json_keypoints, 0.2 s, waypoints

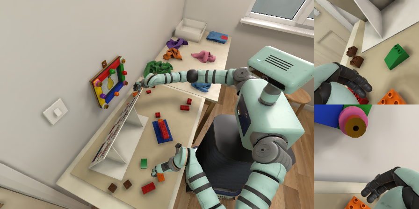R 749 -245 65, 25 19 -95, 59 -81 -1, 41, tips 13 13 105, 18 66 105, 3 66 106. L 505 282 60, 0 0 -100, -92 -39 0, 42, tips 13 -12 104, 18 -66 105, 3 -66 105. Base. Camera 539 528 868, 4 -65 -76, -99 -14 6
{"right": {"points": [718.3, -268.6, 178.8, 730.8, -220.8, 65.3, 766.5, -269.8, 64.8], "thumb": [12.7, 12.8, 104.8], "index": [17.6, 65.8, 104.9], "middle": [3.3, 66.0, 105.6]}, "left": {"points": [504.4, 282.6, 180.3, 476.4, 270.4, 60.2, 533.1, 294.4, 60.3], "thumb": [12.9, -12.0, 104.3], "index": [17.9, -66.1, 105.0], "middle": [3.3, -66.3, 104.8]}, "base": [0.0, 0.0, 0.000]}

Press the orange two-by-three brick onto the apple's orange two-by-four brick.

{"right": {"points": [726.3, -280.4, 174.0, 744.0, -232.8, 61.1, 776.6, -283.9, 61.0], "thumb": [12.9, 12.7, 104.8], "index": [17.6, 65.9, 105.0], "middle": [3.3, 65.9, 105.6]}, "left": {"points": [504.3, 282.8, 180.3, 476.3, 270.6, 60.2, 532.9, 294.6, 60.3], "thumb": [13.1, -12.0, 104.3], "index": [17.9, -66.8, 105.0], "middle": [3.3, -66.4, 104.8]}}
